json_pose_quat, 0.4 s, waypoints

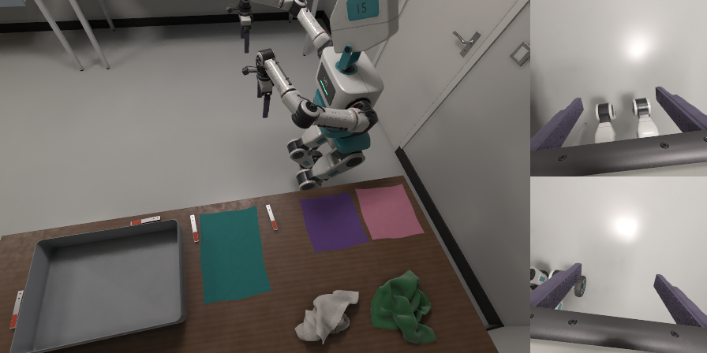R 449 -500 979, 0 0 -100, 0 -100 0, 128. L 440 -13 966, 0 0 -100, 0 -100 0, 128. Base. Camera 675 916 1888, -15 -49 -86, -98 20 6
{"right": {"position": [0.449, -0.500, 0.979], "rotation": [0.001, -1.000, 0.001, 0.000], "gripper": 0.128}, "left": {"position": [0.440, -0.013, 0.966], "rotation": [0.000, 1.000, 0.001, 0.000], "gripper": 0.128}, "base": [0.000, 0.000, 0.000]}

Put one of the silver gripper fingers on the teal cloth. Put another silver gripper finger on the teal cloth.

{"right": {"position": [0.450, -0.500, 0.978], "rotation": [0.001, -1.000, 0.001, 0.001]}, "left": {"position": [0.441, -0.013, 0.966]}, "base": [0.108, 0.000, -0.001]}
